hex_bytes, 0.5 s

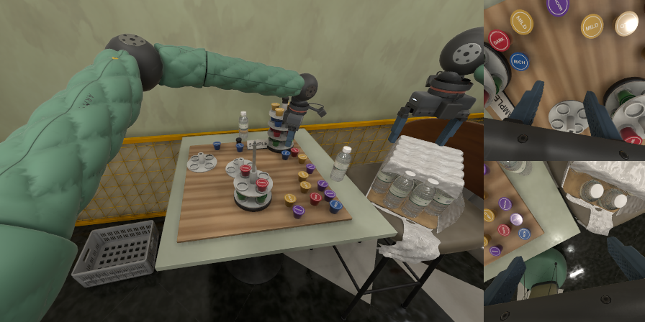R 475 265 459, 0 100 0, 99 0 -14, 110. L 192 393 677, -8 100 3, -40 -1 -92, 54. Base. Camera 566, 0 59 81, 100 1 0

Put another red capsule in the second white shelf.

8008008008008008000008D32C2A007C661469A817800800800
